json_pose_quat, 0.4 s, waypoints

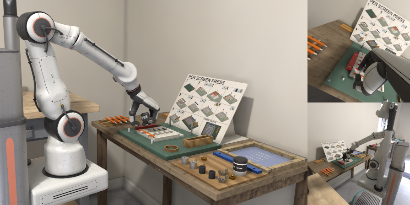R 463 53 41, -5 17 -98, 99 -15 -8, 4, tips 24 48 154, 25 86 157, 9 62 105, -14 57 94, -30 56 84. Base. Camera -464 -1100 455, 64 74 -20, 76 -65 3
{"arm": {"position": [0.463, 0.053, 0.041], "rotation": [0.080, -0.757, -0.647, -0.036], "gripper": 0.004, "thumb": [0.024, 0.048, 0.154], "index": [0.025, 0.086, 0.157], "middle": [0.009, 0.062, 0.105], "ring": [-0.014, 0.057, 0.094], "little": [-0.030, 0.056, 0.084]}, "base": [0.000, 0.000, 0.000]}

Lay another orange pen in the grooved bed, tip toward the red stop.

{"arm": {"position": [0.471, 0.214, 0.048], "rotation": [-0.032, -0.750, -0.658, -0.068], "gripper": 0.006, "thumb": [0.024, 0.047, 0.155], "index": [0.025, 0.086, 0.156], "middle": [0.009, 0.062, 0.106], "little": [-0.031, 0.056, 0.085]}}
